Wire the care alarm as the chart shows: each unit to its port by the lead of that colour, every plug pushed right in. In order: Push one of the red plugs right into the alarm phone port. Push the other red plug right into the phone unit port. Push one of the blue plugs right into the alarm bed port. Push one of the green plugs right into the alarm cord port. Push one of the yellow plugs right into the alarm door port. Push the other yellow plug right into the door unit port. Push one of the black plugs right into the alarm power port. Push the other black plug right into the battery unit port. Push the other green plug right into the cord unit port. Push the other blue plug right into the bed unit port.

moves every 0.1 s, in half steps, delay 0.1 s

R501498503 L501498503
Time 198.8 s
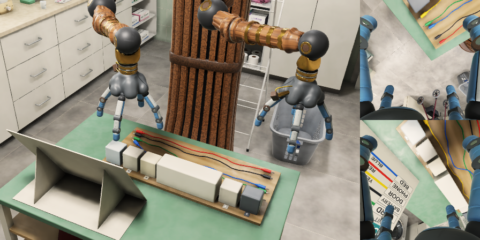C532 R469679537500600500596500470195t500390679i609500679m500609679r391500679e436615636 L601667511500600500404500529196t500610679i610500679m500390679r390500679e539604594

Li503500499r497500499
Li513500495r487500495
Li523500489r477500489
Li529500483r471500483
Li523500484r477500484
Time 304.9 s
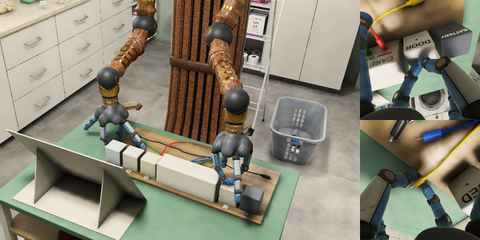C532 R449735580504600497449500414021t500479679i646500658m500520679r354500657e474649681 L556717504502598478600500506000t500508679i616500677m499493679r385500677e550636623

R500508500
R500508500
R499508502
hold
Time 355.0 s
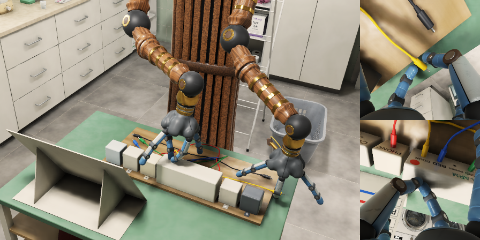C532 R507712528482598489555501417000t500494679i625500673m500509678r376500673e469628625 L602737514495600503538499593021t500520679i646500657m500480679r354500657e562629599

hold
Lt500497500m500503500
Lt500495500m500505500
Lt500495500m500506500
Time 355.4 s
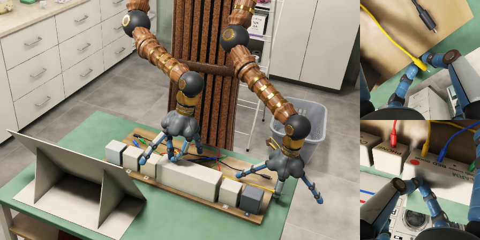C532 R507712528482598489555501417000t500494679i625500673m500509678r376500673e469628625 L602737514495600502536500593018t500519679i646500657m500481679r354500657e562629599

Lt500495500m500506500
L499500502t500495500m500506500
Lt500495497m500508496r500500501
Lt500485490i496500504m500523484r503500503
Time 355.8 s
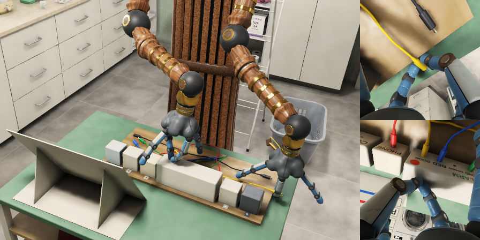C532 R507712528482598489555501417000t500494679i625500673m500509678r376500673e469628625 L602737514495600502536500593009t500514680i646500657m500485681r354500657e561629599

Lt500476482i493500506m500536471r507500506
L500498500t500473480i493500506m501539468r507500506
L498486499499498497500t500473481i492500506r508500506
L498468499498500495500i492500506m501538470r508500506
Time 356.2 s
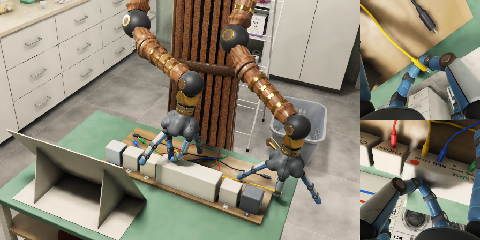C532 R507712528482598489555501417000t500494679i625500673m500509678r376500673e469628625 L602736514496600502536500593006t500512678i640500663m500487678r360500663e561629599

L495446502497504490500i492500506r508500506
L490432505496512488500i492500505r508500505
L479436505494526487500i492500505r508500505e469510542
L468448505495540490500i493500504r508500505
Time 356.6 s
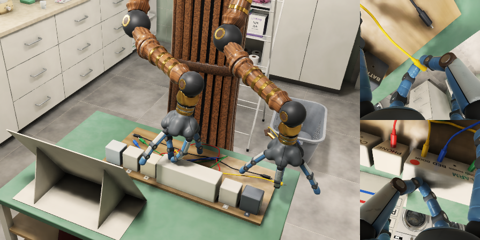C532 R507712528482598489555501417000t500494679i625500673m500509678r376500673e469628625 L601724514503600498542500591006t500512678i629500670m500487678r370500670e556631606

L465464508498548495500i493500504r508500505
L464476510499550497500i494500503r508500504
L465486508499548497500
L463490507499548497500i496500502r504500502e508516531
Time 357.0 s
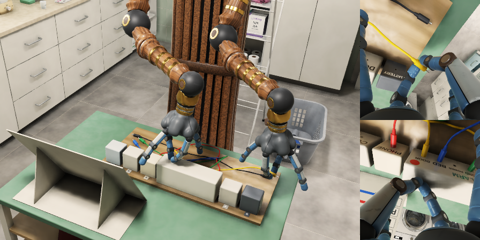C532 R507712528482598489555501417000t500494679i625500673m500509678r376500673e469628625 L593717516506600494571500571006t500512678i621500675m500487678r380500675e554635616

L465492508498548499500i496500502r504500501e509514527
L465492508497548501500e514516526
L465492508500548500500
L465492508500548500500
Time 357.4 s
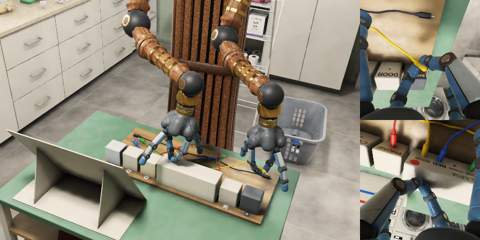C532 R507712528482598489555501417000t500494679i625500673m500509678r376500673e469628625 L585715517505599490592500540006t500512678i618500677m500487678r385500677e556639624

L466492506497548501500
L465494508497548501500
L465494508499548502500e516508515
L466496506499548502500e511506511
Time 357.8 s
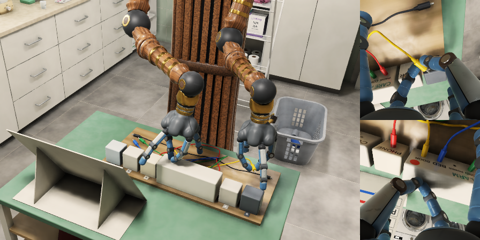C532 R507712528482598489555501417000t500494679i625500673m500509678r376500673e469628625 L577713519501599488600499504006t500512678i617500677m500487678r385500677e562642630

L466502506497548501500e514506509
L466510506497548501500
L468532501499544502500
L472554496499536502500
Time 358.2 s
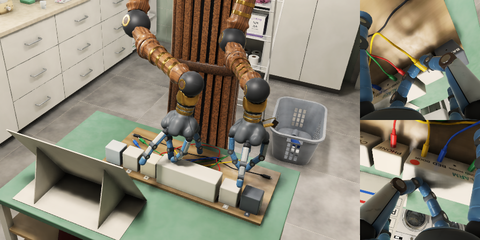C532 R507712528482598489555501417000t500494679i625500673m500509678r376500673e469628625 L569714520496599487595499468006t500512678i617500677m500487678r385500677e565644633

L481562493499520502500
L492560493
L498544495
L497526497
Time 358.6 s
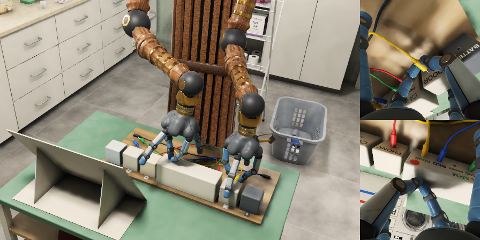C532 R507712528482598489555501417000t500494679i625500673m500509678r376500673e469628625 L565727518494599488589500455006t500512678i617500677m500487678r385500677e566643630

L499512497
hold
hold
Li499500500m501539469
L499502497
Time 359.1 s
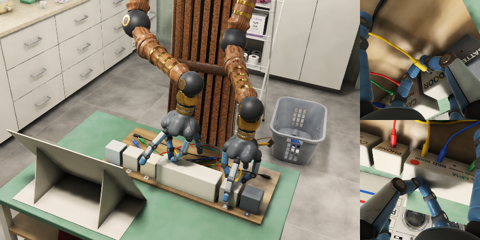C532 R507712528482598489555501417000t500494679i625500673m500509678r376500673e469628625 L565730518494599488590500456006t500512678i617500677m500487678r385500677e566643629

L498502493505498498500
L497498490508498496500e470482467
L495496490508500496500
L493496491508500495500
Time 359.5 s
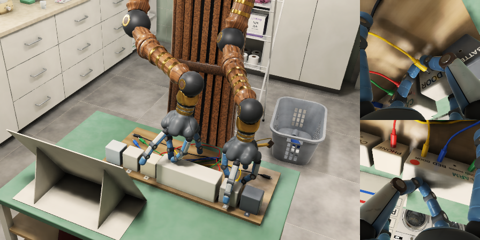C532 R507712528482598489555501417000t500494679i625500673m500509678r376500673e469628625 L564730516495599491590500457006t500512678i616500677m500487678r385500677e563641626

L496496492
hold
hold
L496498492500500500500
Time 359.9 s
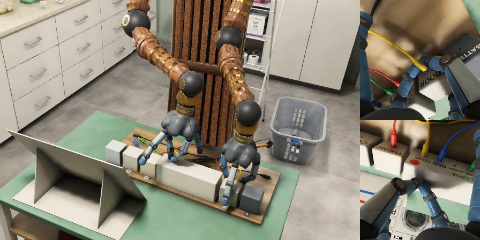C532 R507712528482598489555501417000t500494679i625500673m500509678r376500673e469628625 L564729516497600494590500457006t500512678i616500677m500487678r385500677e560639622

L492498486
L489498483
L490498486500502500500
L489496485i499500500m498539468
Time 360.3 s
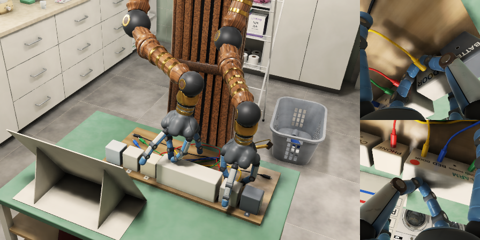C532 R507712528482598489555501417000t500494679i625500673m500509678r376500673e469628625 L564729514498600496590500457006t500513678i616500677m502487678r385500677e559638619

R503524503 L487498482
L486498482
L486496480t500473481m493539469
L487498482
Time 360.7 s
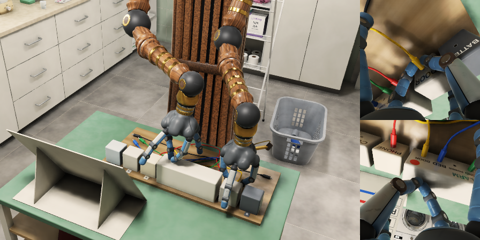C532 R507712528482598489555501417000t500494679i625500673m500509678r376500673e469628625 L563729513498600496590500457005t500513678i615500677m508488677r385500677e558637617

L487496484t500473480m492538469
L490494488
L494494493
L496494500
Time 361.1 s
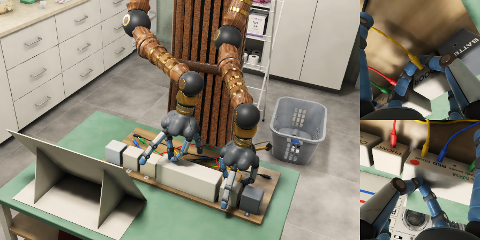C532 R507712528482598489555501417000t500494679i625500673m500509678r376500673e469628625 L563730512498600496590500457004t500512678i615500677m510489677r385500677e558636616

L498496506
L500496504
hold
hold
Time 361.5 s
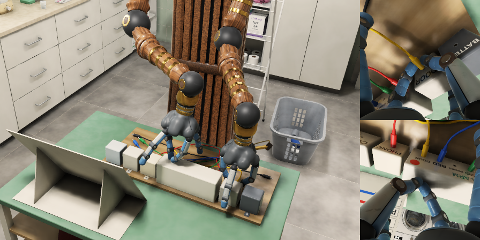C532 R507712528482598489555501417000t500494679i625500673m500509678r376500673e469628625 L563729513498600495590500456005t500513678i615500677m508489677r385500677e559637618

L497498501500500500500t500478486m495529479
Lt500492496m498511494
Lt500501500m500499500
L499498502m500499500
Lt500501499m500499499
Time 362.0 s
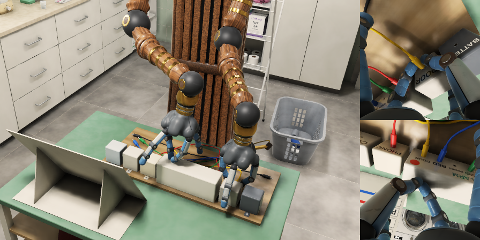C532 R507712528482598489555501417000t500494679i625500673m500509678r376500673e469628625 L563729513498600495590500457009t500515679i615500677m508487678r385500677e559637618

Lt500501499m500499499
Lt500504499i504500498m499496499r496500498
Lm499496500
Lt500502500
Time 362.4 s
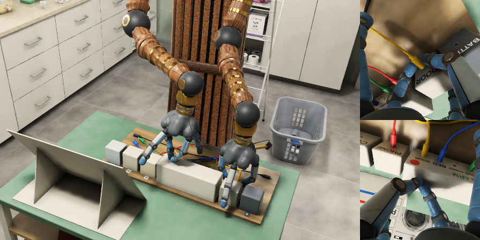C532 R507712528482598489555501417000t500494679i625500673m500509678r376500673e469628625 L563729513498600495590500457014t500518678i617500676m508484677r383500676e559638618

Li513500493m496498501r485500493
Lt500501500i516500491m495498501r481500490
L504500508497500501500i520500487m495498501r484500490
L507500515t500501500i516500489m497498501r488500491
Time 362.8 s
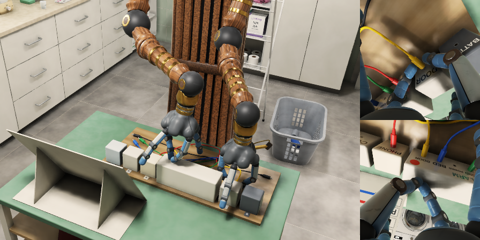C532 R507712528482598489555501417000t500494679i625500673m500509678r376500673e469628625 L563729513498600495590500457019t500520678i631500669m503481678r367500668e559638619

L511500523495500502500t500500501i512500492m498499501r490500492
L512500526494502504500e518518539
L513500522494502504500i502500498r496500496
L507500515495500502500
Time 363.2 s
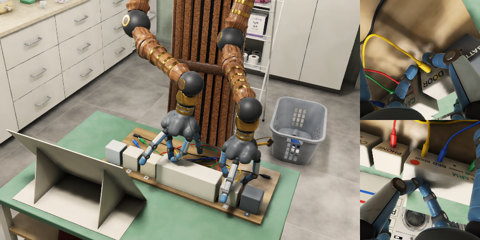C532 R507712528482598489555501417000t500494679i625500673m500509678r376500673e469628625 L565729518495599491590500456021t500520679i645500659m501480679r355500659e562641626

L504500508i502500498r499500499
Li505500496
Lr497500497
Li503500497r496500496
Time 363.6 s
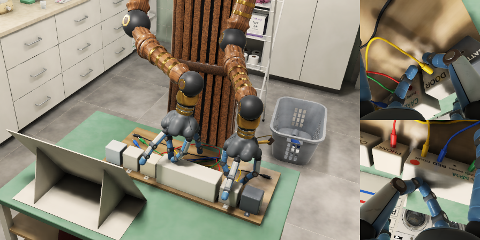C532 R507712528482598489555501417000t500494679i625500673m500509678r376500673e469628625 L565729519495599489590499456021t500520679i645500659m501480679r357500660e565643630

Lt500497500m499503500r497500497
L503502499t500495500m499505500
L504502500501500503500t500495500
Lt500495500m500505500
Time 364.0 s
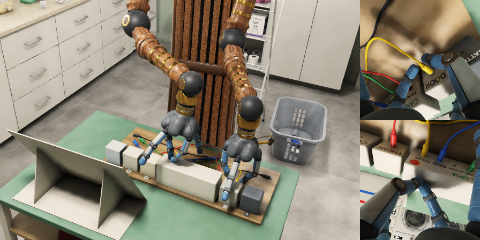C532 R507712528482598489555501417000t500494679i625500673m500509678r376500673e469628625 L566729519495599489590500456014t500516679i646500657m500483679r358500661e565643630

L502500501500500500500t500495500m500505500
L500500500t500494500m500505500
Lt500494500m500506500
Lt500498499m500503499
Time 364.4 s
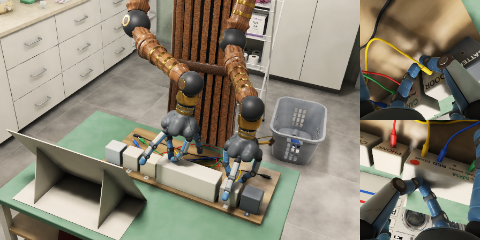C532 R507712528482598489555501417000t500494679i625500673m500509678r376500673e469628625 L566729519494599489590500456004t500511680i646500657m500487680r358500661e565643629

Lt500489494i496500503m500516491r498500498
Lt500480487i493500506m500529481r502500501
Lt500475484i492500506m500535475r505500504
Li492500506r506500505
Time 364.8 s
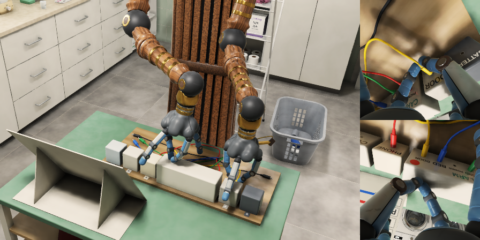C532 R507712528482598489555501417000t500494679i625500673m500509678r376500673e469628625 L566729519494599489590500456000t500509679i642500661m500489680r362500664e565643629

Li492500506r505500503
Li492500505r504500502
L499502497i492500505r503500502
L500502496i492500505r508500505
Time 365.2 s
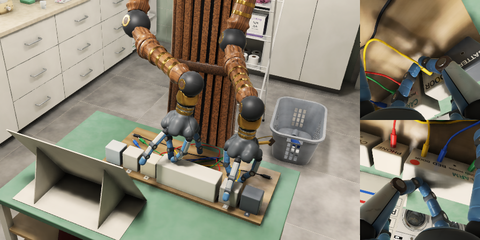C532 R507712528482598489555501417000t500494679i625500673m500509678r376500673e469628625 L566729519494599489590500456000t500508679i631500668m500489680r370500670e565643629

L496502492i492500505r508500505
L493500489i492500504r505500503
L490500486i492500504r503500501
L489498483i493500504r502500501
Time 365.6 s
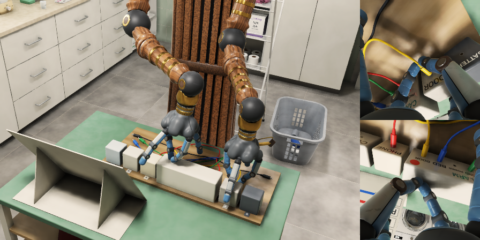C532 R507712528482598489555500417000t500494679i625500673m500509678r376500673e469628625 L566730518495599490590500456000t500508679i622500674m501489679r376500674e564642628

L487498482i495500503r503500501
L484498479r504500502
L482496478
Lr504500501
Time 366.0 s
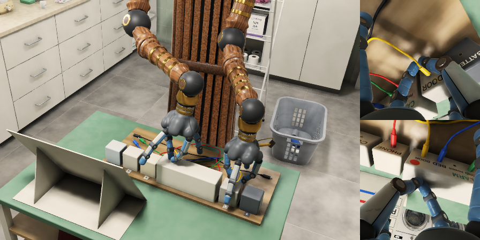C532 R507712528482598488555500417000t500494679i625500673m500509679r376500673e469628625 L566730517495599491590500457000t500509679i616500677m504490679r380500675e563641626

hold
L485496484r503500501
hold
hold
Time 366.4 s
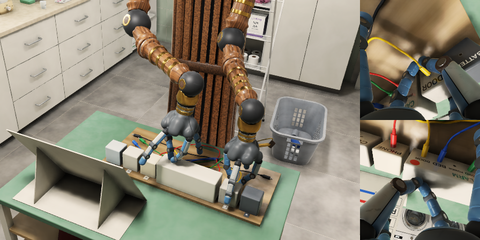C532 R507712528482598488555500417000t500494679i625500673m500509679r376500673e469628625 L566730517495599491590500457000t500509679i616500677m504490679r384500677e563641625

L484496485
L482496487
L479494488
L479494488
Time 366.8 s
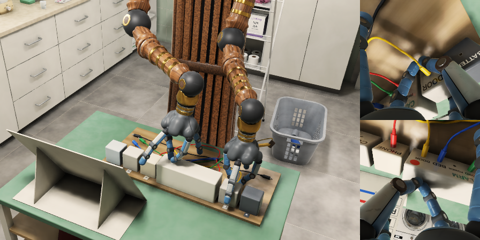C532 R507712528482598488555500417000t500494679i625500673m500509679r376500673e469628625 L566730517495599491590500457000t500509679i616500677m504490679r385500677e563641625

L479494488
L477494487
hold
hold
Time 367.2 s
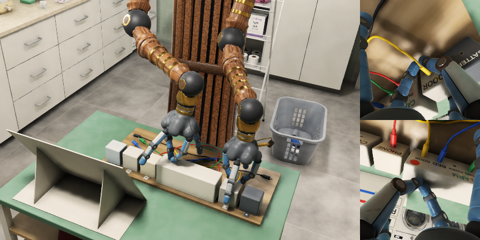C532 R507712528482598489555500417000t500494679i625500673m500509679r376500673e469628625 L565730517495599491590500457000t500510680i616500677m504491679r385500677e563641626

hold
L482496491
L483496494
hold
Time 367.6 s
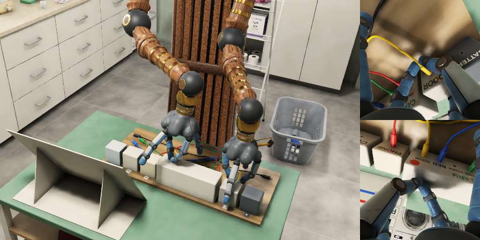C532 R507712528482598489555500417000t500494679i625500673m500509679r376500673e469628625 L565730517495599490590500457000t500510680i616500677m503491679r385500677e563641626

L482496491
L481496489
L480496486
hold
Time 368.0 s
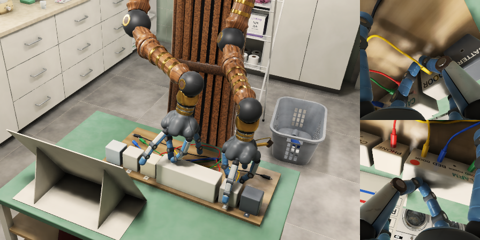C532 R507712528482598489555500417000t500494679i625500673m500509679r376500673e469628625 L564729517495599490590500457000t500510680i616500677m502491679r385500677e563641626

L482496491
hold
hold
L489496494
L497496497
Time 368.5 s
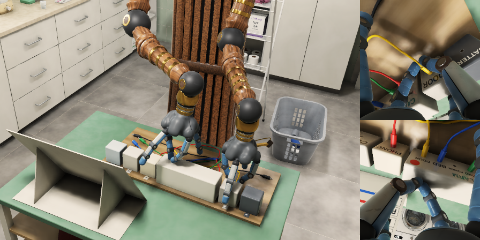C532 R507712528482598489555500417000t500494679i625500673m500509679r376500673e469628625 L564729517495599490590500457000t500510680i616500677m502491679r385500677e562641626

L500498500497504501500
L501498503
hold
L499500502
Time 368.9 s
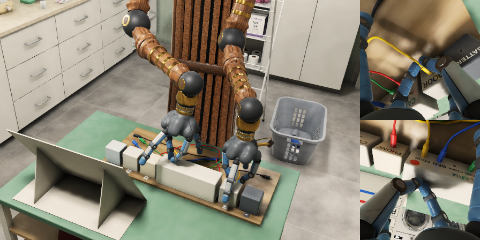C532 R507712528482598489555500417000t500494679i625500673m500509679r376500673e469628625 L565729517495599489590500456000t500510680i616500677m502491679r385500677e564642627

hold
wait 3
L501498503
hold
hold
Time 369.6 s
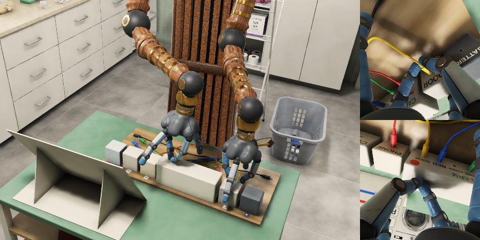C532 R507712528482598489555500417000t500494679i625500673m500509679r376500673e469628625 L565729517494599489590500455000t500510680i616500677m501491679r385500677e564642627

R502504507
R497484514501504498500t500503498i503500498m500495497r496500498 Lt500480486i504500498m499526481r495500498
R480472542501518496500t500495499i512500492m500502498r488500493e477520534 Lt500494493i517500491m499510491r484500491
R462472571503530493500t500487501i516500489m500509500r484500489e471534560 L500492504t500510500i521500488m498492499r473500483e489494494
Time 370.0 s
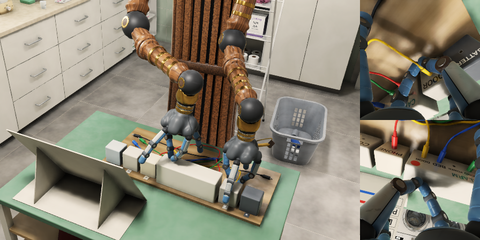C532 R507710529483598490553500415000t500494679i626500672m500509679r374500672e468629627 L565730517495599490590500456000t500506677i618500676m502492678r382500676e564643628

R452486587504536491500t500487500i516500488m500511500r484500489e479540578 L500466506t500515502i519500487m498487501r477500485
R449496590504538491500i511500491r488500491e491540582 L499440504t500515503i513500490m498487502r484500488
R452502589503540493500m500505501e499538583 L503420499500496500500t500506501i510500491m499492502
R452506587505540493500e509536585 L507412488500490500500t500501500m500498501
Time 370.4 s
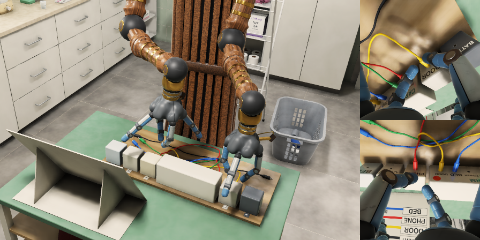C532 R497707548488599495528499404019t500480679i644500659m500519678r355500658e464638644 L565721517494599489590500456022t500521679i641500662m500480678r356500659e564642629

R451508584505538493500 L514430463497474501500i504500497
R451508584503538493500 L523458438495456502500t500499500
R450508586501540492500 L527480427493448502500m500501500
R452510589501540492500 L527492429491450501500
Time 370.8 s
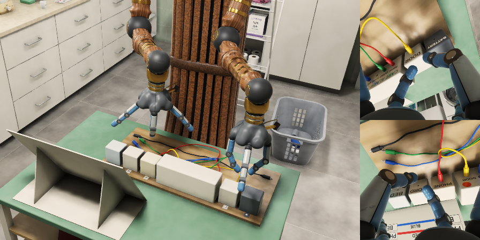C532 R487709566495600499499499400021t500480679i645500658m500520679r355500659e469646666 L569708507496599485598500478022t500521679i647500657m500479679r354500658e558639623

R454514587501538492500 L522508442492460499500e475470448
R454520587500538494500 L517522460492470499500e484476462
R456530584500536494500 L508526479494484498500e495488479
R458540576500532496500 L501522496
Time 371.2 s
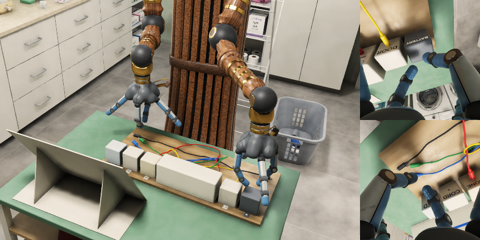C532 R477712584502600499471499404021t500480679i645500658m500520679r355500659e483650687 L573711495500598480600501506022t500521679i646500657m500480679r354500657e553632612

R471552553499524497500 L501514503
R484556530500514500500
R492548514 L499500502
R496534505
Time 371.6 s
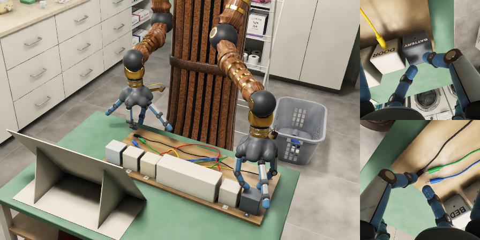C532 R472724594504600498456500410021t500480679i645500658m500520679r355500659e493649696 L574713495501598480600500506022t500521679i646500657m500480679r354500657e553632611

R499516502500500500500
hold
hold
hold
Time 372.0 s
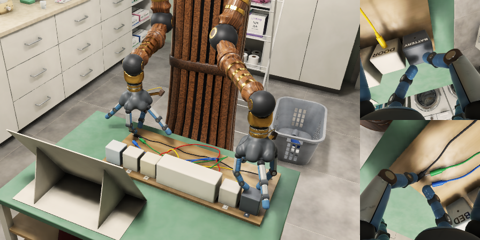C532 R471727594504600498456500410021t500480679i645500658m500520679r355500659e493649696 L573713495502598479600500506022t500521679i646500657m500480679r354500657e553632612

hold
hold
R500516500t500505500m500495500 Lt500495500m500505500
R498532499 L499500502
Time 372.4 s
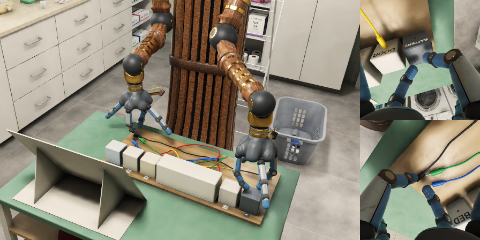C532 R471727594504600498456500410020t500480679i645500658m500520679r355500659e493649696 L574713495502598479600500506021t500521679i646500657m500480679r354500657e553633612

R498536499t500505500m500494500 L499504502t500495500m500506500
R498530499t500501500m500498499 L499506502t500495500m500506500
R500522500498502499500t500504498i497500502m500494497r501500500 L499510502t500495500m500506500
R499514502t500502500i501500500m500497500r499500499 L499514502t500495500m500506499
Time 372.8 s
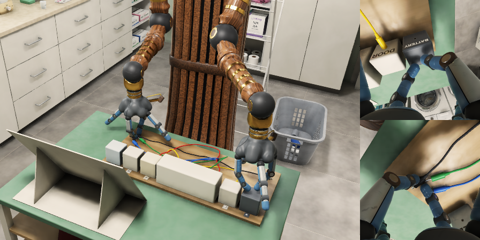C532 R471735593504600498456500410010t500485679i645500658m500515679r355500659e492649695 L573715495502598480600500506008t500514679i646500657m500486680r354500657e553632611

R493506506t500501499i501500500m500497499 L499516502t500495500m500507499
R481506512t500504498i496500503m500494497r499500499 L499516502t500495500
R463506520i493500506r503500503 L499514502t500498499m500504498r501500501
R450502526i492500507m498494497r505500504 L499520502t500494496i496500503m500509495r505500505
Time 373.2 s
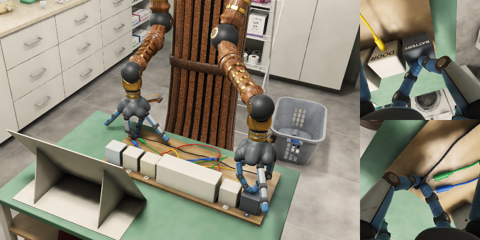C532 R468735594505600498456500410006t500487678i642500661m501513678r358500661e492649695 L573717495502598479600500506000t500508680i646500657m500492679r354500657e554632611

R455500524i497500502r505500504 L499524502t500493496i491500507m500511494r508500506
R466498517i499500501r504500503 L497524503501500503500r508500506
R482498508i499500501r504500503 Li492500506r508500506
R495498502i497500502m500494497 Li492500506r508500506
